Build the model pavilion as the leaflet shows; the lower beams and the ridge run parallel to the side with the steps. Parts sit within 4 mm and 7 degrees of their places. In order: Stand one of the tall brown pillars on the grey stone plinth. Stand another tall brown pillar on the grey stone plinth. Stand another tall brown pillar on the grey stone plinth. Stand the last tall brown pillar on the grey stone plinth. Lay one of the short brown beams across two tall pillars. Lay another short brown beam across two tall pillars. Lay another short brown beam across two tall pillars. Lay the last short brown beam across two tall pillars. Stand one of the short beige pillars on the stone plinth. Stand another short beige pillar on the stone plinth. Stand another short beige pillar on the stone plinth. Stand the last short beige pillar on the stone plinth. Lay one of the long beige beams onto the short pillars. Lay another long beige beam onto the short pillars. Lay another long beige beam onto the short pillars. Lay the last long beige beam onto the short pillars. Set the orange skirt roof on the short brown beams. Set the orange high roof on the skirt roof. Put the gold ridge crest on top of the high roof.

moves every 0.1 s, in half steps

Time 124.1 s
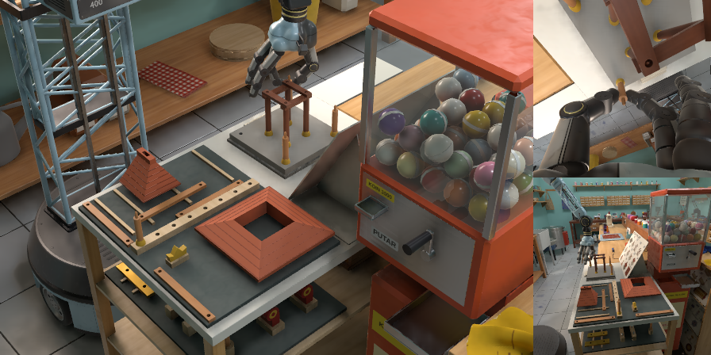C537 R518771700494600499402494483007t500484675i530595676m500514677r470595676e484610760

R500490500
R500472500
R498460500502500500500t500516493i500499500m500472485
R498462500
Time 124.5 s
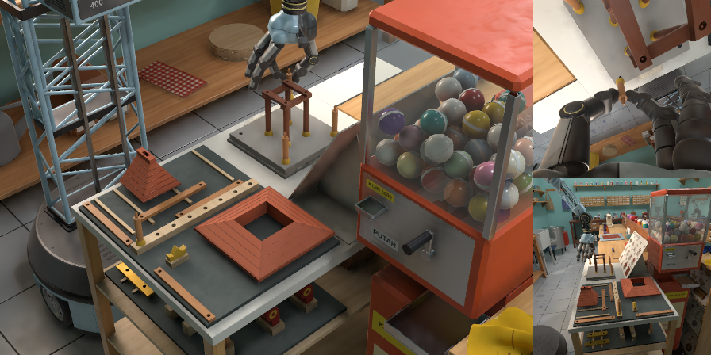C537 R518766700494600499402494483007t500484675i530595676m500514678r470595676e481607761

R500478498
R502490500
hold
hold
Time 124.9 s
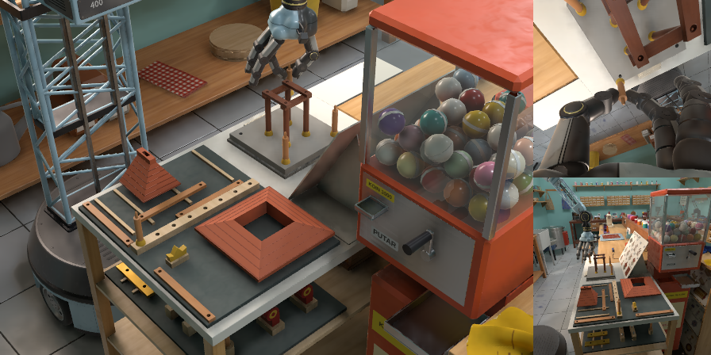C537 R518763700494600500402494483007t500484675i530594676m500514677r470595676e479606762

hold
hold
hold
R498514500
R498528500e516516498
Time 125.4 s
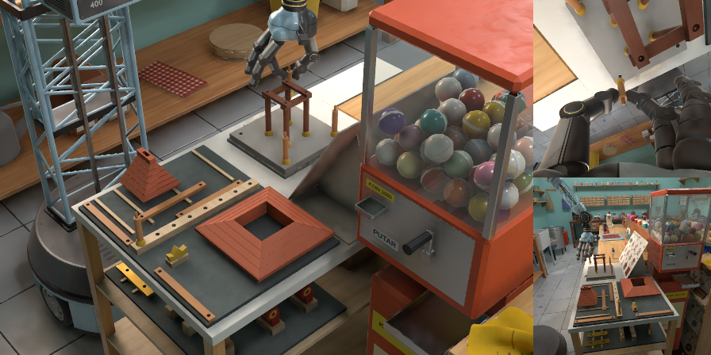C537 R518765700494600500402494483007t500484675i530594676m500514677r470595676e480606762

R498534500
R498532500
R498526498
R500520498
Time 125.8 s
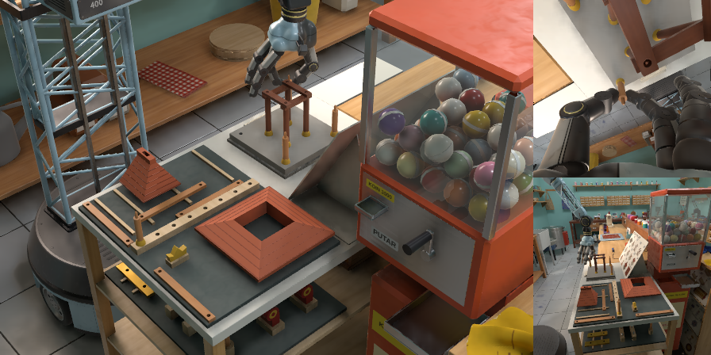C537 R517771700494600500402494483007t500484675i530594676m500514677r470595676e484610760

R500512500500500498500
hold
hold
hold
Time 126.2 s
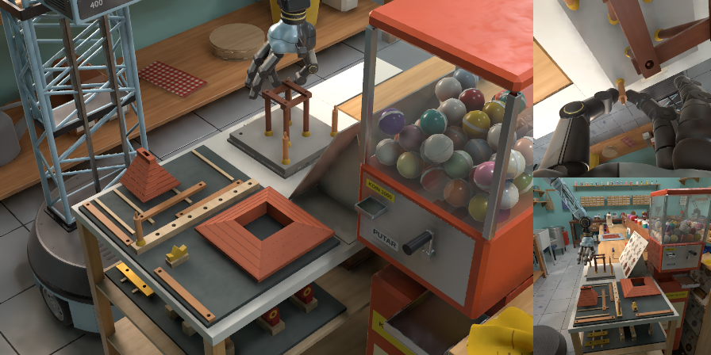C537 R517772700494600500402494483007t500484675i530594676m500514677r470595676e484611759

R500508500t500512495m500478490
R500512500t500504498m500492497
R500510500t500499500m500501500
hold
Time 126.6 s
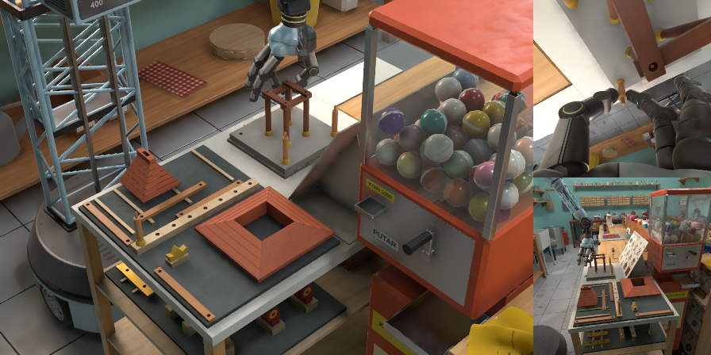C537 R518774700494600500402494483010t500482675i530594676m500516678r470595676e485612759

hold
Rt500499500m500500499
Rt500497500i500502499m500503500r500502499
Rt500495500m500504500
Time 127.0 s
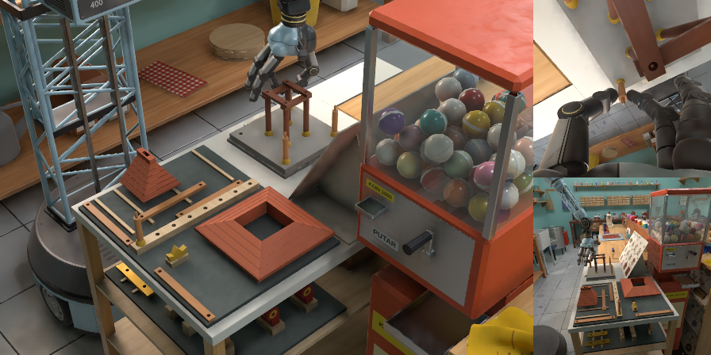C537 R517774700494600500402494483014t500480675i530595676m500518678r470595675e485612759

hold
Ri500514493r500513493
Ri500517491m500502500r500516491
R500496500t500498500i500516490m500503500r500520488
